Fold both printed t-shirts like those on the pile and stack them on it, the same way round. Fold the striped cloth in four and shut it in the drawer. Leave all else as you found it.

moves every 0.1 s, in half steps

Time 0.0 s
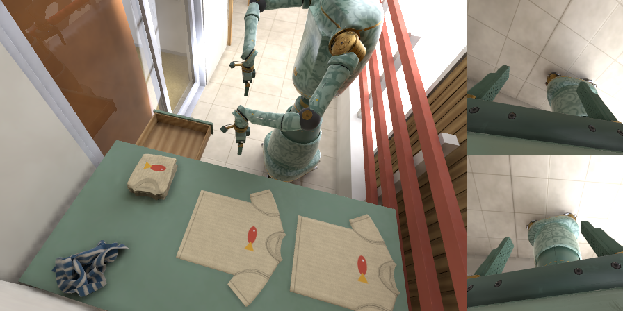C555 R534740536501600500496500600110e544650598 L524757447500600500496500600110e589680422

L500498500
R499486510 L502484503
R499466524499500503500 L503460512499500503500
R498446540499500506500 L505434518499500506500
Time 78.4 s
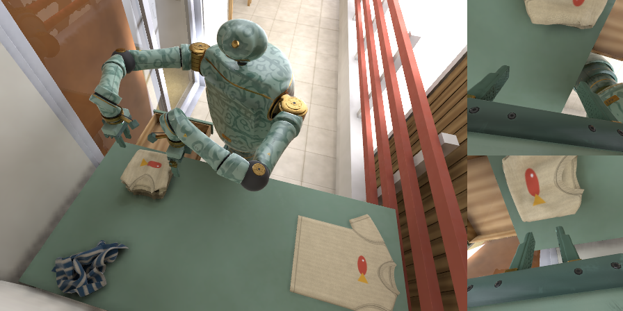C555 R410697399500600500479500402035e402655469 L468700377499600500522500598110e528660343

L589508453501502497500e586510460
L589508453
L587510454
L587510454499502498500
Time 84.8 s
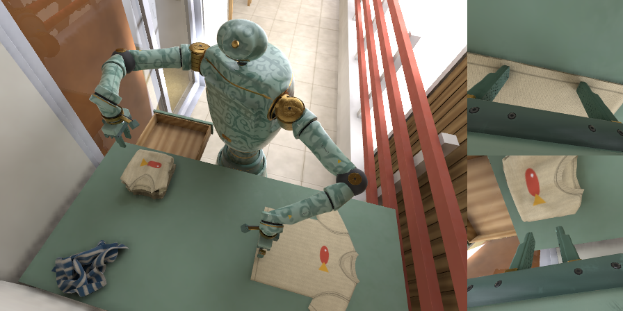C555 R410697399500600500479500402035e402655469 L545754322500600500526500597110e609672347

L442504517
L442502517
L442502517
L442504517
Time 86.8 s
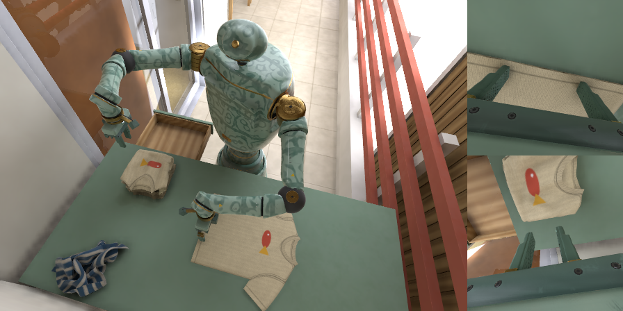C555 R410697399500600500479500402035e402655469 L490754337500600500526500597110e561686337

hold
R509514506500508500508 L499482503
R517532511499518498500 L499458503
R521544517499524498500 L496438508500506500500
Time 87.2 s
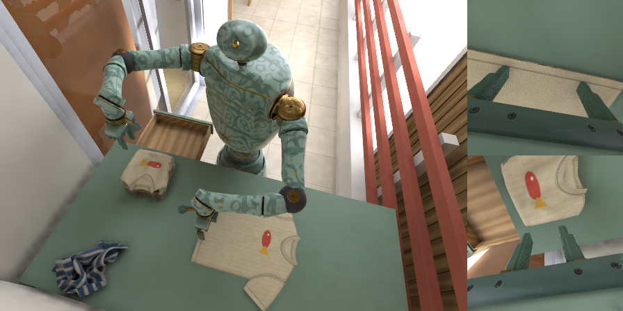C555 R412701400500600500471500404043e402657470 L490748337500600500526500596110e561684336

R525548520500526500500 L494432516500512500500
R524546518500528500500 L491440523500522500500
R522540514500528500500 L489452527500528500500
R519538514500526500500 L487456530500532500500
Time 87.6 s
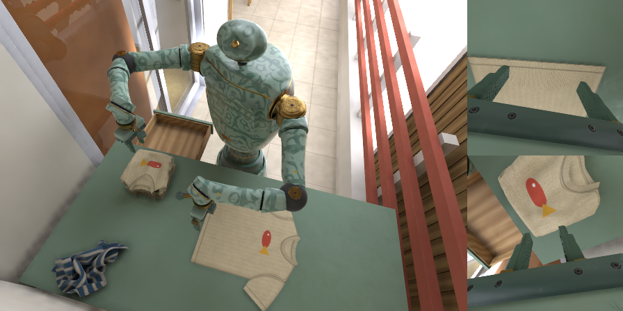C555 R417711404500600500452500412043e400661474 L487736342500600500543500590110e560678335

R520540516499526498500 L486456533500532500500
R520540516499526498500 L486456533500532500500
R522538514500524500500 L486456533500532500500
R518532512500520500500 L489464527502526499500
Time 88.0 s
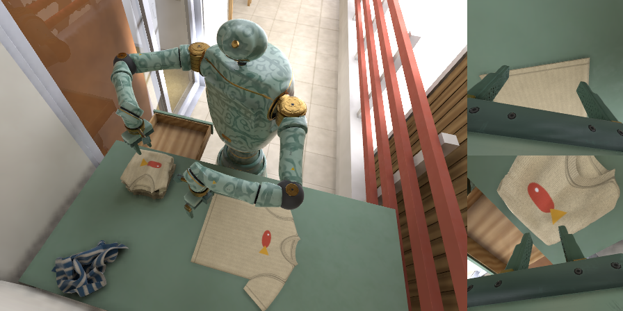C555 R421719406500600500438500422043e400664476 L485728349500600500561500579110e556673335

R513522508500516500500 L492476517502518499500
R506510506 L497488509
L501496504500502500500
hold
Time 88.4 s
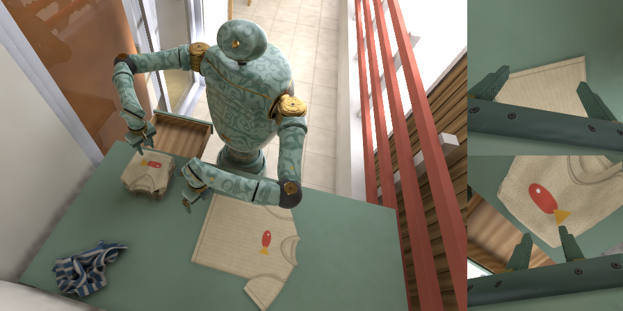C555 R422722408500600500432500426043e400665476 L484724351500600500568500574110e554671335

R500500500
L500498500
B499503508
B496510521
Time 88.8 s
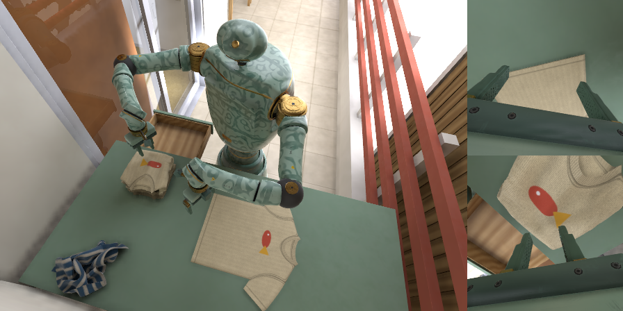C555 R423722406500600500434500425043e400666475 L486724350501600500566500575110e556671335

B493516536
B491522549
B490526560
R503498501 B488530567
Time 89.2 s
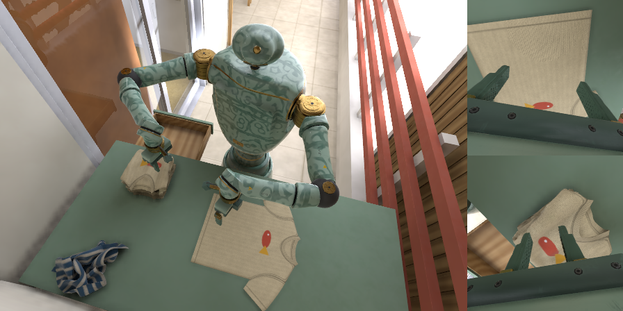C555 R441722388500600500444500417043e409666453 L511724342501600500556500583110e583671336

B487531571
B486531571
B487530568
B489527560
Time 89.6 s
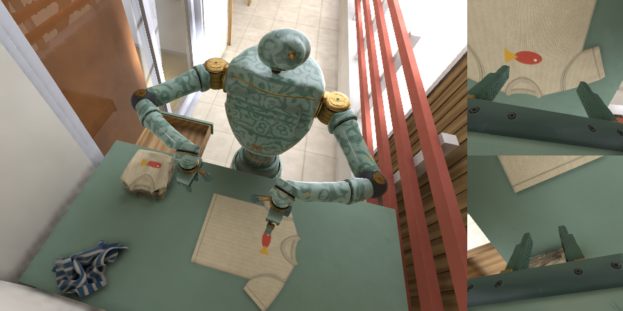C555 R479722365500600500465500406043e429665423 L556724335500600500535500594110e623671345

B491522551
B493516539
B496511524
B498505509
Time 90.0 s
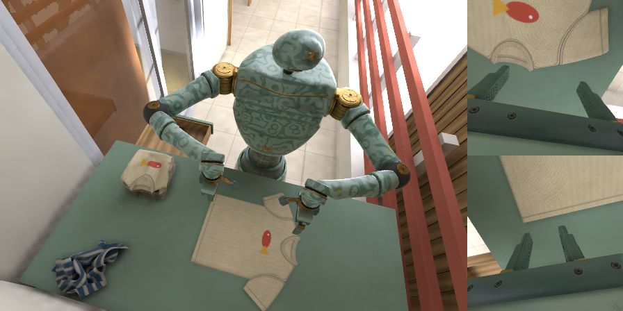C555 R496722357500600500475500403043e443665408 L576724336500600500525500597110e645671354

hold
hold
hold
L503500501
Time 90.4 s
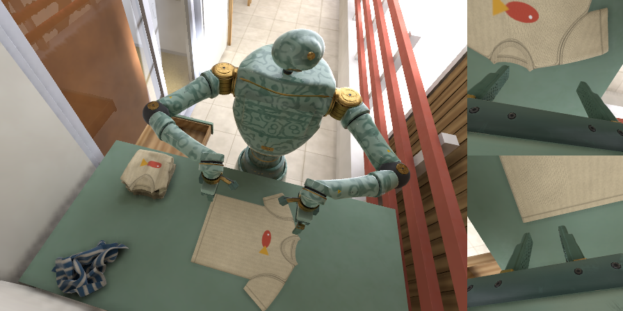C555 R495722357500600500474500403043e443665408 L576724336500600500525500597110e646671354

hold
hold
R498502501500500500504 L500502500500500500493
R501522502 L501520502
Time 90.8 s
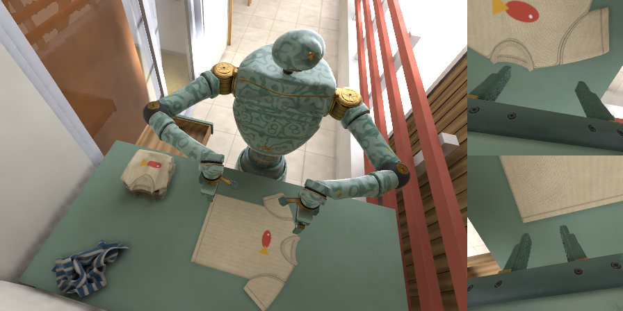C555 R495723357500600500474500403047e443666408 L576725336500600500525500597103e646672354

R501544502 L501540502500500500493
R499566503 L503560501
R498582504 L502572499500500500493
R499588503 L503578501
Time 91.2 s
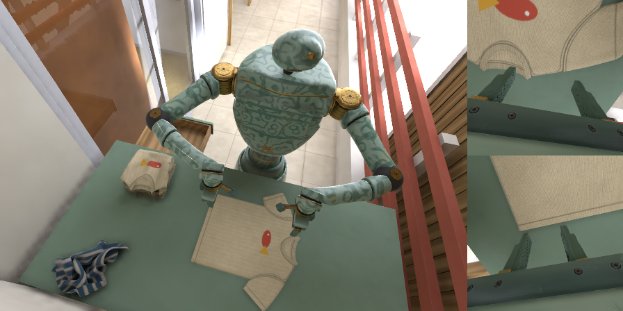C555 R495736358500600500474500403047e444674408 L576737335500600501525499597091e646679355

R499584503 L503576501498500501493
R499568503 L501562502
R499550503 L501544502500500500493
R499532503 L500528500
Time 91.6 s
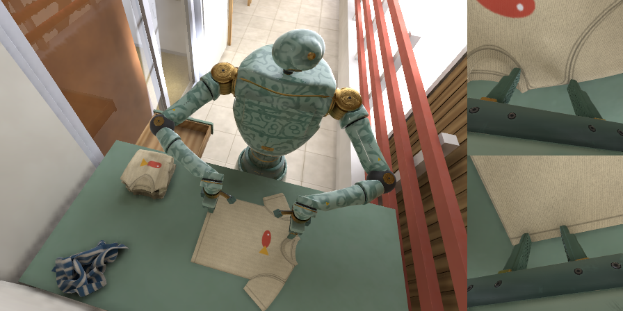C555 R495751358500600500474500403047e445683409 L576750335500600500525500597077e645687357

R500520500 L501520502498500501493
R500512500 L501512502498500501500
R500510500 L501508502500500500493
L500506500
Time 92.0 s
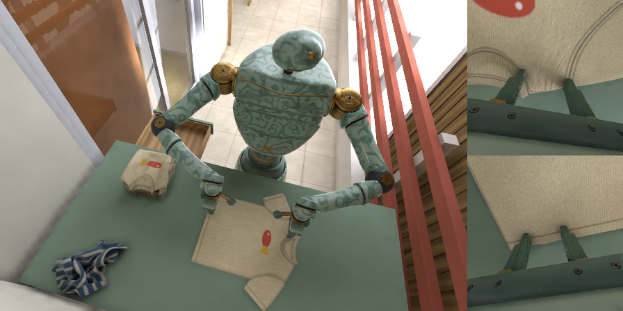C555 R495754358500600500474500403047e446685409 L576754335500600500525500597063e645689358

L500504500500500500493
hold
L501502502500500500493
hold
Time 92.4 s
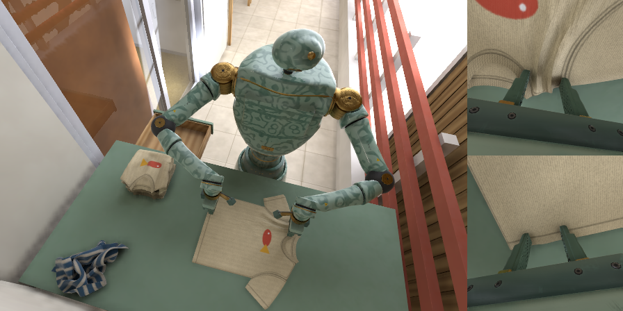C555 R495754358500600500474500403047e446685409 L576754335500600499526501597049e645689358

L501504502502500499497
hold
R501504502500500500493 L501502502502500499493
hold
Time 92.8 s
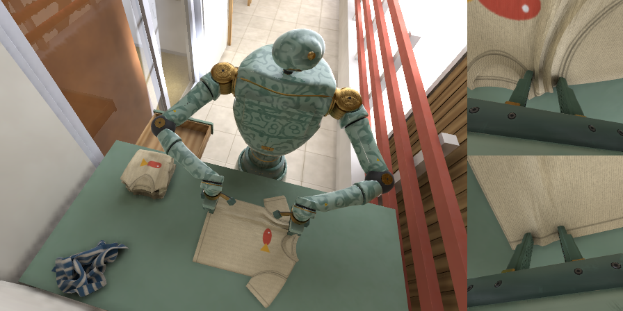C555 R495754358500600500474500403041e446685409 L576754335500600500525500597040e645689358

R500502500500500500493 L501504502500502500493
hold
R498504501498500501493 L501502502502500499493
hold
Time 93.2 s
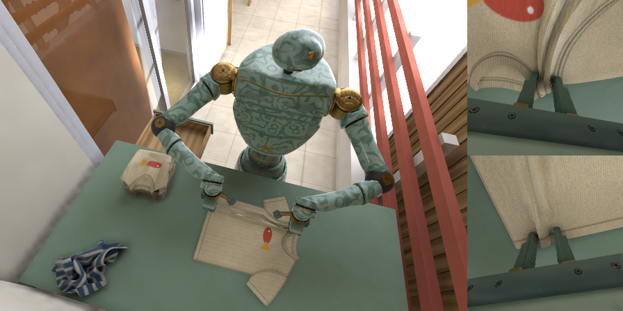C555 R495754358500600500474500403027e446685409 L576754335500600500526500597026e645689358

R498502501500500500493 L501504502500500500493
L501504502500500500500
R500504500500500500493 L501502502502500499493
hold
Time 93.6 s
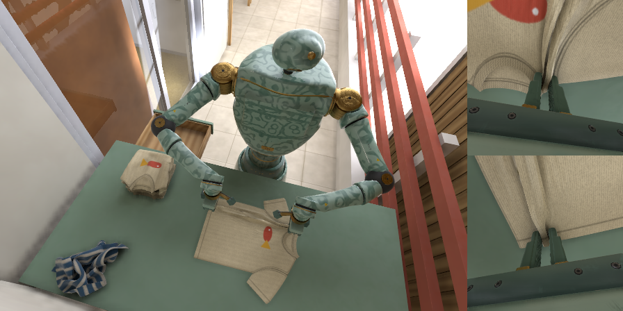C555 R495754358500600500474500403014e446685409 L576754335500600500526500597013e645689358

R500502500500500500495 L501504502500500500495
hold
R498504501500500500497 L501504502500500500497
hold
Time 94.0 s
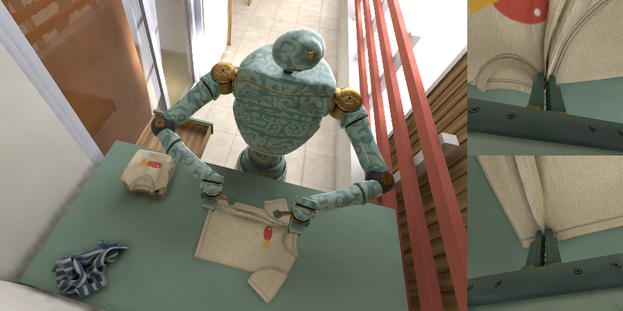C555 R495754358500600500474500403004e446685409 L576754335500600499526501597005e645689358

R500502500500500500497
hold
hold
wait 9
R497492495498500501500 L498488494
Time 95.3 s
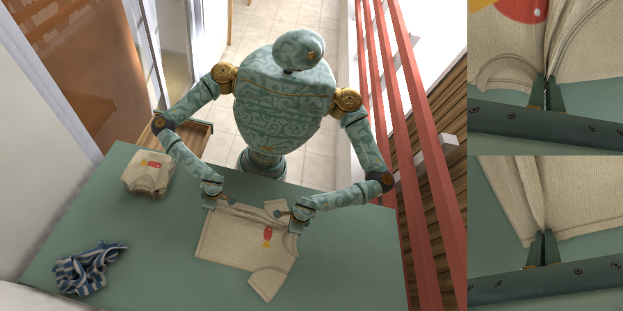C555 R495754358500600500474500403003e446685409 L576754335500600499526501597005e645689358

R497480488496500501500 L496474486498500501500
R495468482494500502500 L495458477494500502500
R494460480494500502500 L494446473493500500500
R495456477492500503500 L493442471494500502500
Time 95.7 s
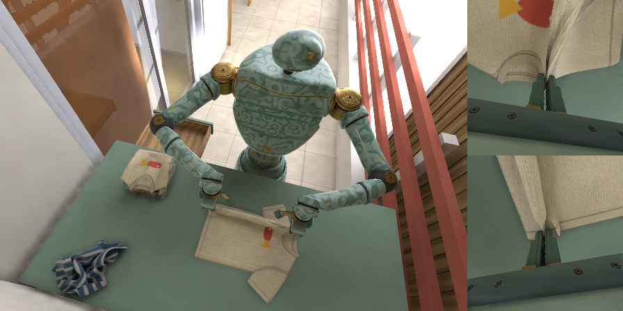C555 R494747354499600495474495403003e445682409 L575744330499600495526505596005e644685356

R496456476492500503500 L492442469492500503500
R496456476494500502500 L492442469492498503500
R495458477494500502500 L491442472494500502500
R495458477492500503500 L491444472493500500500
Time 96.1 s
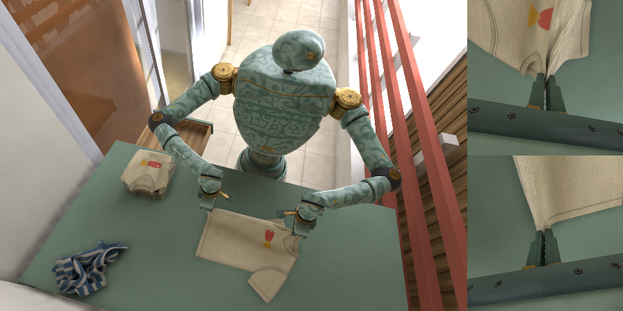C555 R493738349497599490475490404003e445677407 L573732324497600490526510596005e643678354

R495458477492500503500 L493444471491500501500
R495456477491500501500 L493442471492500503500
R496458479491500501500 L494444473492500503500
R496466483494500502500 L495456477494500502500
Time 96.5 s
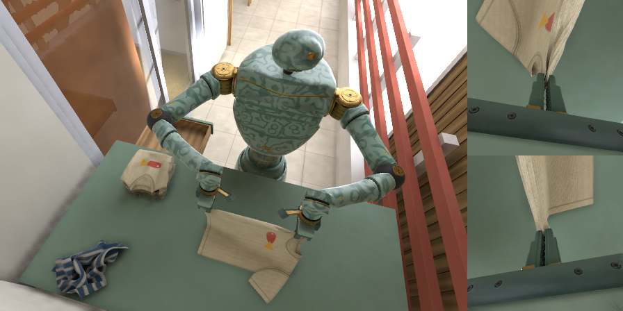C555 R491729344496599484475484405003e445673406 L572720317496599485526516595005e641672353

R498476487497500502500 L495468484496500501500
R500486493 L497482492
R499496498 L501494497498500501500
hold
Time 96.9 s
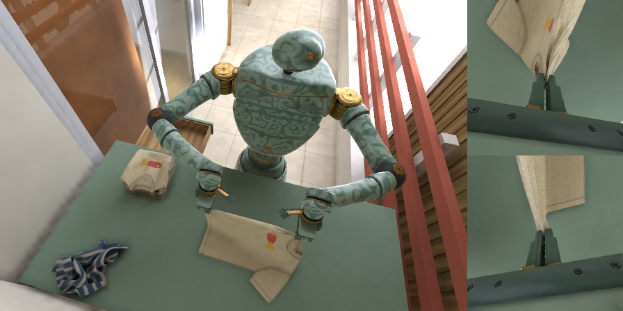C555 R491727342495599483475483405003e446671405 L571717316496599483526517595005e640670352

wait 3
L501500502
hold
hold
L501498502
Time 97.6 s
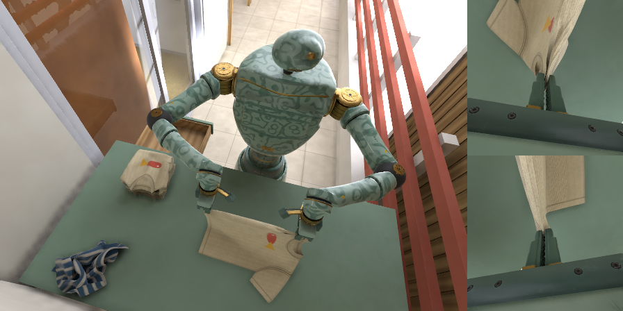C555 R491727342495599483475483405003e446671405 L571717316495598483526517595005e641670352

hold
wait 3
R502510506496500501500 L502512506496500501500
R503524512491500501500 L503524512492500503500
R503532519488500503500 L506534520489500502500
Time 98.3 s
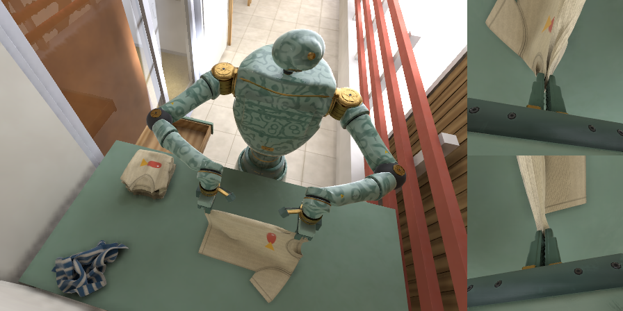C555 R491730343495598481475480405003e445673407 L572720317495598481526520595005e642672353

R505534526488500503500 L509536528488500503500
R507532529488500503500 L509536535488500503500
R507526529488500503500 L511534538488500503500
R508524531488500503500 L512532540488500503500
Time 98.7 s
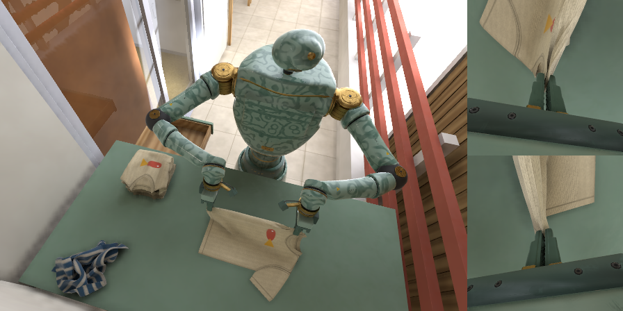C555 R493737349493596472475471408003e442678411 L573728324493596472525529592005e648677356

R508524531489500502500 L512532540489500502500
R508524531489500502500 L509530539489500502500
R507524532489500502500 L509530539489500502500
R508524533489500502500 L510530541491500504500
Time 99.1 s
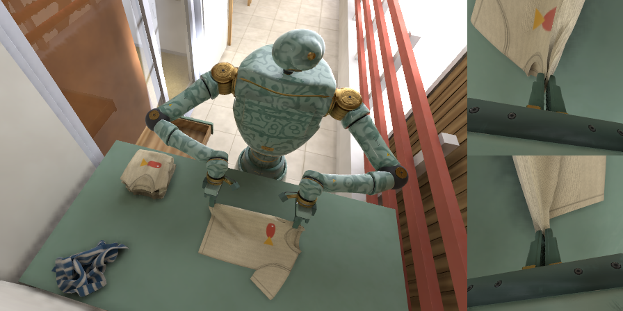C555 R494741355491593465476464410003e440682416 L575734331491593465525536590005e653682359

R509522532491500504500 L512532540491500504500
R509520532491500504500 L512532540489500502500
R509520535491500504500 L512530540489500502500
R509518539491500501500 L510530541492500503500
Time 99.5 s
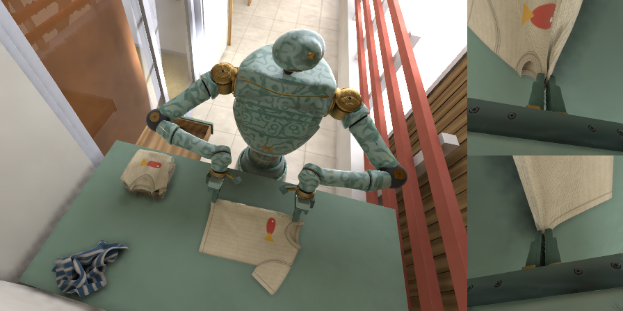C555 R496746362489590458477457413003e439686419 L578741340489590458524543587005e657687363

R510518541493500500500 L510530541494500502500
R510516544494500502500 L511532543494500502500
R510514541493500504500 L510532541494500502500
R508512533495500503500 L509526532494500502500
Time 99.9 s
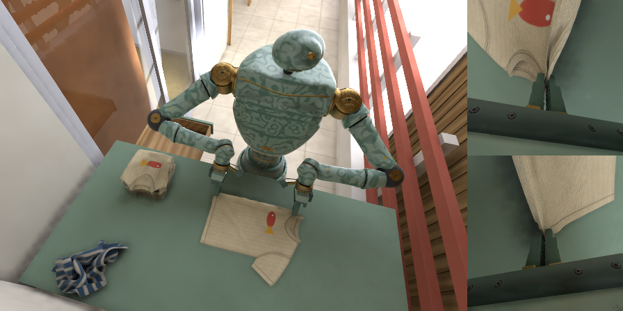C555 R498750371488588454477452415003e439691423 L580748349487588454523548585005e659693366

R507508524 L505516523
R503504512497500499500 L503508512
hold
L501500502
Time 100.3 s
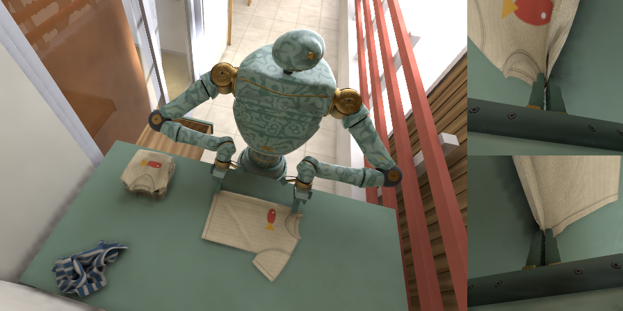C555 R499752375487586451478450416003e439692425 L581751353487587452523549584005e660695368

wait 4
R500500500
hold
hold
hold
R499498503500500500521 L500498500497500499519
R499496503 L500496500
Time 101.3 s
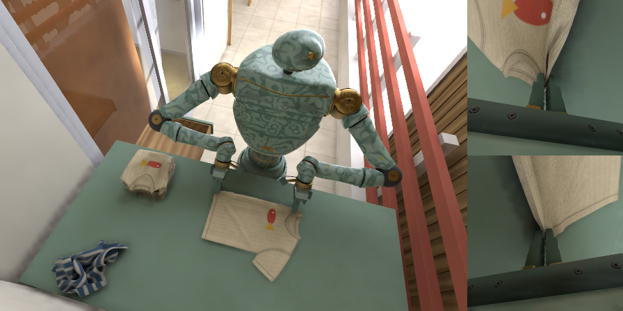C555 R499752375487586451478450416018e439692425 L581751353487587452523550584014e659695368

R501492502 L501492502
R501488502 L501488502
R501480504 L501480504
R502472506 L502472506
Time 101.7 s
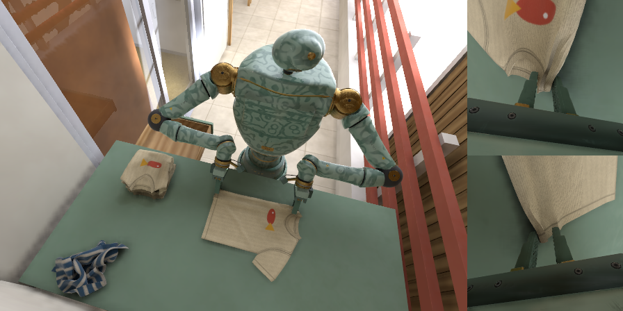C555 R499749375487586451478450416024e438691424 L581748353487586451523550583024e660694367

R503458508 L503458508
R502450506e495472489 L503450508
R501466504 L501464504
R499488503
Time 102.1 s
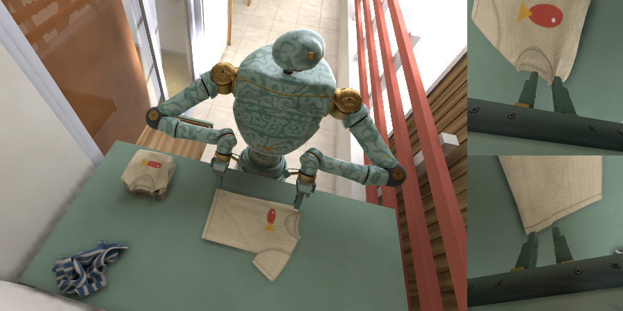C555 R500741377487586451478450416024e437687423 L582740354487586451523550583024e660690366

hold
hold
R499492491509500499518 L498494494509500499517
R497484481517500496500 L496486483517500496500
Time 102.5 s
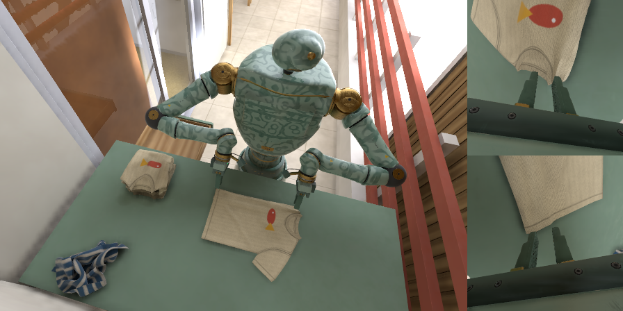C555 R499740376488588453478452415036e437686422 L582739354487588454523548585036e660690365

R494478473523500495500 L494480473522498493500
R492474467527500494500 L491476468526500492500
R492470455529500493500 L487472458529500493500
R490470444528500491500 L486472447529500493500
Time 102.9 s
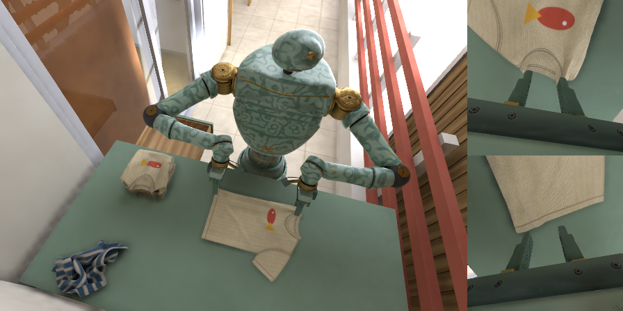C555 R498735368492595471476470408042e438678417 L580734347493595471525530592041e656682361

R486474435526500492500 L482474437527500494500
R484478429524500493500 L481478431526500495500
R484478425524500493500 L480478427524500493500
R485480426523500495500 L480480427522500493500
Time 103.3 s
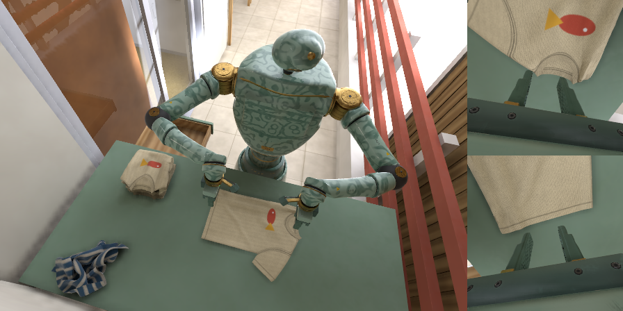C555 R495730355497599488475488404042e444673408 L576730334497599488526512596041e647677355

R486484439517500496500 L485484441517500496500
R490488459511502498500 L490490459511500498500
R496492479504502499500 L496494479504500499500
R498496494500500500500
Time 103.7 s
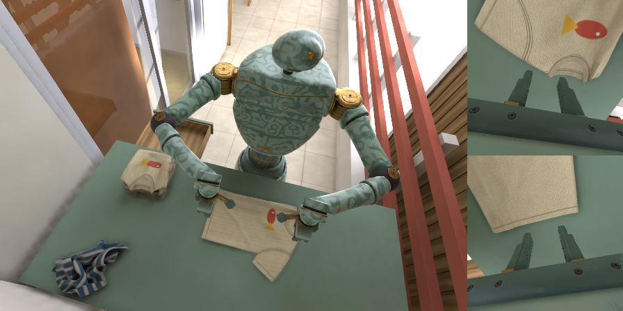C555 R493727343500600500474500403042e450671401 L573727322500600500526500596041e639675352

hold
R499500503
hold
hold
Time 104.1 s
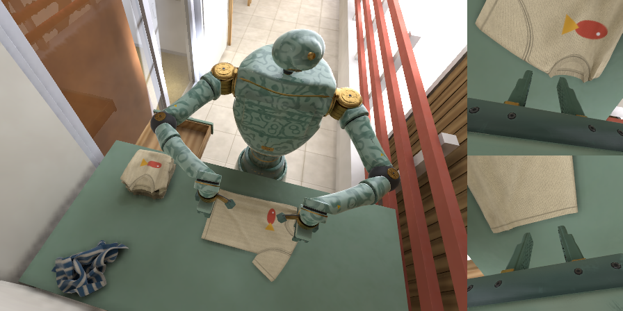C555 R493727343500600500474500403042e450671401 L573727322499600500526500597041e639675352

R499518498 L501516497
R498540494 L502536496
R499558491 L501556494501500497500
R499566488 L503566493
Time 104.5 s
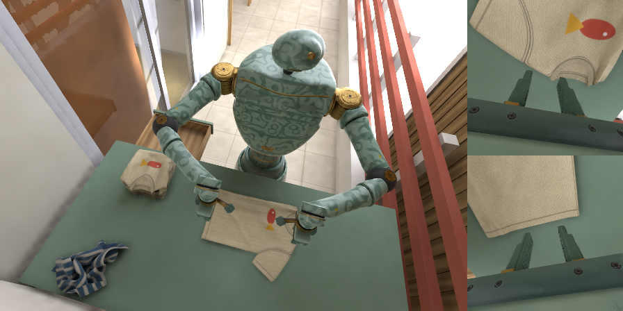C555 R492735342500600500474500403042e451676401 L573734321500600500526500597041e638679353

R499570488500500500500 L503570493
R498568489 L503568493
R499556491 L503556493
R498542494 L502540496
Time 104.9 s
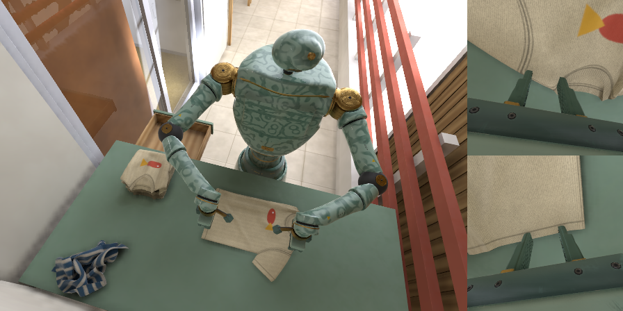C555 R492749339500600501474501403042e455684400 L574749319501600500526499596041e636687355

R499528498 L502526499
R500518500 L501518502
R500512500 L498512501
R500510500 L498510501500498500500
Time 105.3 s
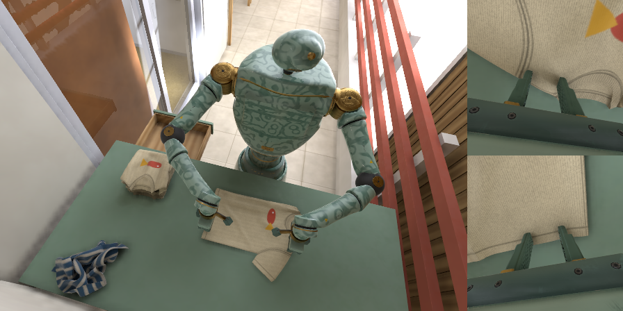C555 R492754339500600500474500403042e456687400 L574753319501600500526500597041e636690355

hold
L501504502500500500500
hold
hold
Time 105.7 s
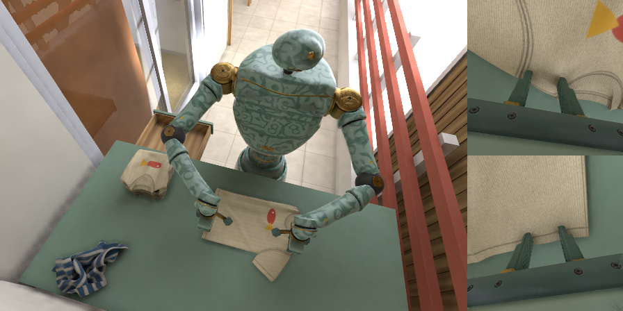C555 R492755339500600500474500403042e456687400 L574754319500600500526500597041e635690356

R503504508500500500493 L504504509500500500493
R505504516 L505504516
R505502518500500500493 L505504518500500500493
R504504517 L504504517
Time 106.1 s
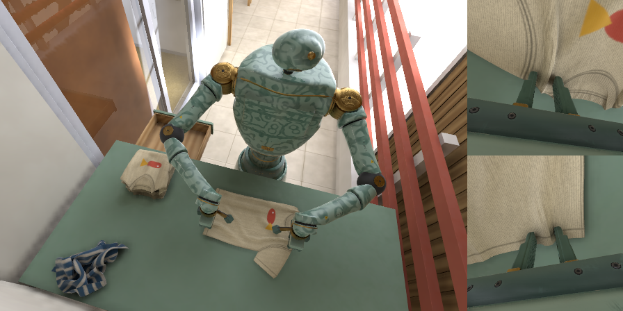C555 R493754341500600500474500403030e455687401 L574754321500600499526501597027e637690356

R502504513500500500493 L503504512502500499493
L503504508
R501504504500500500493 L502504503500500500493
hold
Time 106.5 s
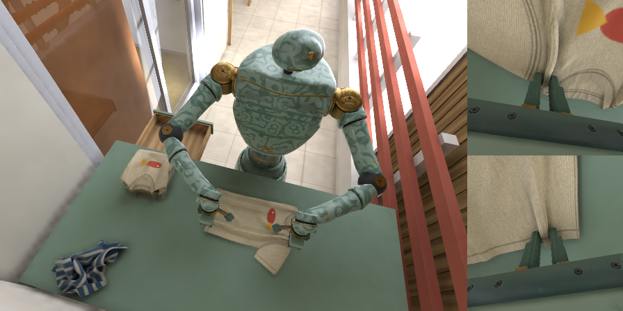C555 R493755342500600500474500403016e454687402 L575754323500600500526500597013e638690356

R499504503502500499493 L502504503502500499495
hold
R499504503500500500497 L503504501500500500497
hold
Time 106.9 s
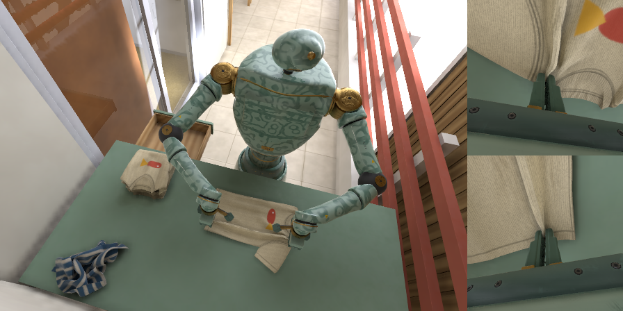C555 R493755343500600500474500403004e454687402 L575754323500600500526500597004e638690356

R499504503501500502497 L501504502500500500497
hold
hold
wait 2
R502492506503500498500 L503490508503500498500
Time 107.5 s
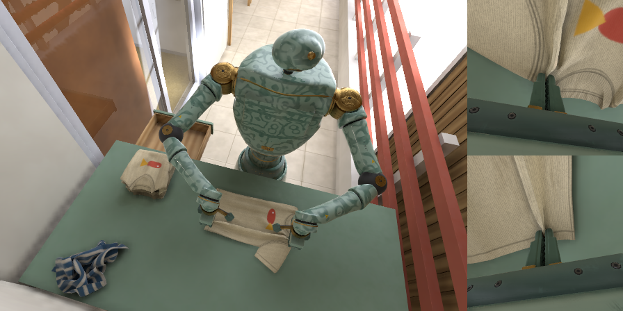C555 R493755343500600500474500403003e454687402 L575754323500600500526500597003e639690356

R503482512506500498500 L507474517507500496500
R504470517509500499500 L507456524509500496500
R507460522512500497500 L508446531511500498500
R508458523512500497500 L510444534512500497500
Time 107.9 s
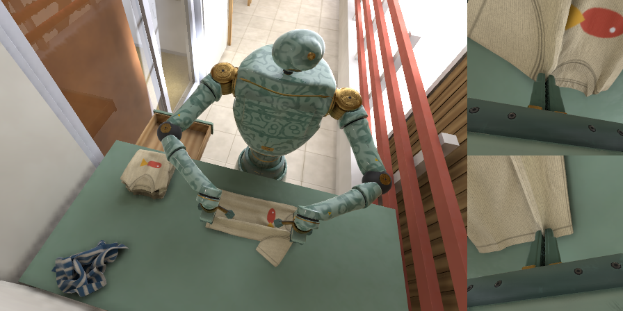C555 R494749346502600506474506404003e453684402 L576746328502600506526494596003e640685355

R509460525512500497500 L510444537512500497500
R509462528514500496500 L508446538514500496500
R510464529514500496500 L510448541517500496500
R509468532515500497500 L513450544517500496500
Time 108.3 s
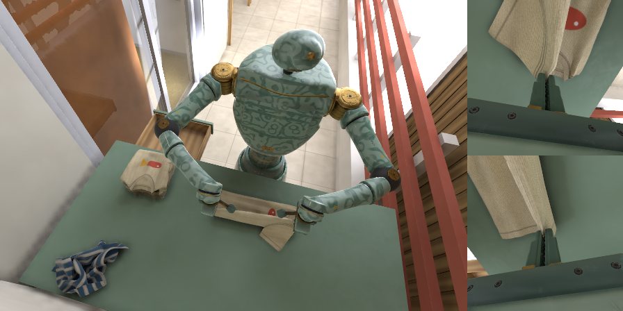C555 R496741351504599514474515404003e451679401 L578736334504599514525486596003e643678354

R509468532517500496500 L512452547517500496500
R512470533517500496500 L513454549516500495500
R513472534517500496500 L511454550516500495500
R512472536517500496500 L513454552518500495500
